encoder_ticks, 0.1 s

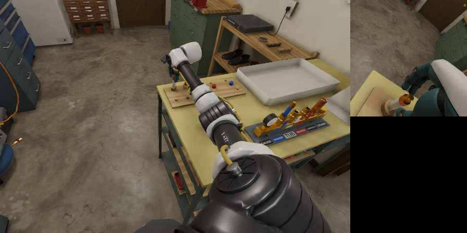R joints 40 48 62 32 -64 10, 562 -658 96, 6 -4 -100, 86 -50 7, 30, tips 15 24 124, 24 69 126, 6 69 125, -10 40 66, -21 39 60. Torso joints 305. Base. Head -50 44. Camera 103 -69 605, 40 -55 -73, -76 -64 6
2498,2590,2754,2409,1325,2161,30,15,24,124,24,69,126,6,69,125,-10,40,66,-21,39,60,305,0,0,2048,1479,2548

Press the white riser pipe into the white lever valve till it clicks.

2500,2590,2755,2409,1324,2161,21,15,29,124,24,63,126,6,64,125,-10,40,66,-21,39,60,305,0,0,2048,1480,2548
